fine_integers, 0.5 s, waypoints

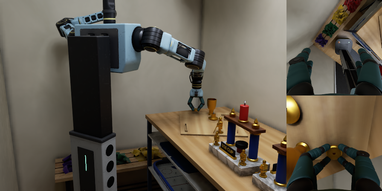R 562 -271 43, 0 0 -100, -35 94 0, 17, tips 19 -17 129, 19 17 130, -19 16 130, -19 -17 130. L 369 242 419, 0 0 -100, 0 -100 0, 112, tips 19 66 131, 19 -66 131, -19 -66 131, -19 66 131. Base. Camera -1031 -885 534, 82 52 -23, 54 -84 -1
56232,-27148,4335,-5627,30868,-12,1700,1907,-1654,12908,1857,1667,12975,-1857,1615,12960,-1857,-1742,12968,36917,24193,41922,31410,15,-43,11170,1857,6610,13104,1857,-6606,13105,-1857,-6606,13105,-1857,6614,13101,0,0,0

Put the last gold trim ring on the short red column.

50537,-31777,12539,-3723,31216,34,208,1880,-1021,12688,1857,397,12486,-1857,452,12503,-1857,-406,12471,36879,24197,41937,31411,18,-25,11170,1857,6611,13104,1857,-6606,13105,-1857,-6606,13105,-1857,6614,13101,3,4,12
